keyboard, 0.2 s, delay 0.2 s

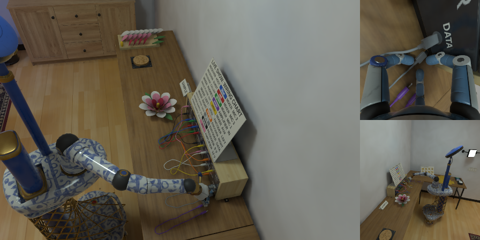R 237 1411 720, 52 82 24, 73 -29 -61, 28, tips 0 -22 133, 19 11 133, -19 11 132. Base. Camera 1430, 4 74 67, 100 -5 0

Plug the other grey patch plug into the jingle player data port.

> f4 x1
